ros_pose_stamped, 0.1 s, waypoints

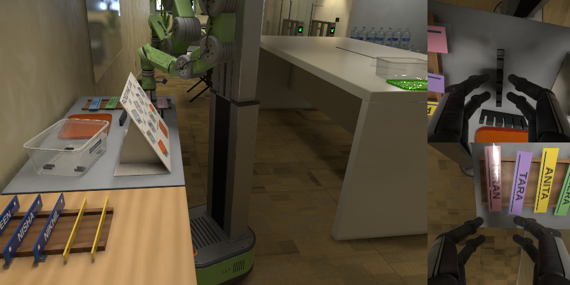R 72 -523 1029, 0 0 -100, 96 -29 0, 51, tips 18 -34 146, 18 34 146, -18 34 146, -18 -33 146. L 216 -239 914, 0 1 -100, 21 98 1, 30, tips 18 23 147, 18 -22 147, -18 -22 147, -18 23 147. Base. Camera 658 1245 1410, -44 -80 -41, -88 47 3
right_pose: {position: {x: 0.0723, y: -0.5230, z: 1.0289}, orientation: {x: 0.802, y: 0.598, z: 0.002, w: 0.001}}
right_gripper: {position: 0.0514}
right_thumb: {thumb_x: 0.0184, thumb_y: -0.0337, thumb_z: 0.1464}
right_index: {index_x: 0.0184, index_y: 0.0337, index_z: 0.1464}
right_middle: {middle_x: -0.0184, middle_y: 0.0337, middle_z: 0.1464}
right_ring: {ring_x: -0.0184, ring_y: -0.0330, ring_z: 0.1464}
left_pose: {position: {x: 0.2155, y: -0.2392, z: 0.9142}, orientation: {x: 0.103, y: 0.995, z: 0.003, w: 0.002}}
left_gripper: {position: 0.0297}
left_thumb: {thumb_x: 0.0184, thumb_y: 0.0232, thumb_z: 0.1466}
left_index: {index_x: 0.0184, index_y: -0.0225, index_z: 0.1469}
left_middle: {middle_x: -0.0184, middle_y: -0.0225, middle_z: 0.1469}
left_ring: {ring_x: -0.0184, ring_y: 0.0228, ring_z: 0.1468}
base: {forward: 0.0000, left: 0.0000, turn_left: 0.000}

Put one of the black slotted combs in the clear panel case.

right_pose: {position: {x: 0.0731, y: -0.5232, z: 1.0287}, orientation: {x: 0.803, y: 0.596, z: 0.004, w: 0.001}}
right_gripper: {position: 0.0513}
right_thumb: {thumb_x: 0.0184, thumb_y: -0.0330, thumb_z: 0.1467}
right_index: {index_x: 0.0184, index_y: 0.0342, index_z: 0.1467}
right_middle: {middle_x: -0.0184, middle_y: 0.0342, middle_z: 0.1467}
right_ring: {ring_x: -0.0184, ring_y: -0.0335, ring_z: 0.1456}
left_pose: {position: {x: 0.2159, y: -0.2390, z: 0.9099}, orientation: {x: 0.102, y: 0.995, z: 0.002, w: 0.001}}
left_gripper: {position: 0.0303}
left_index: {index_x: 0.0184, index_y: -0.0225, index_z: 0.1470}
left_middle: {middle_x: -0.0184, middle_y: -0.0225, middle_z: 0.1470}
left_ring: {ring_x: -0.0184, ring_y: 0.0228, ring_z: 0.1470}
base: {forward: -0.0003, left: 0.0010, turn_left: -0.001}
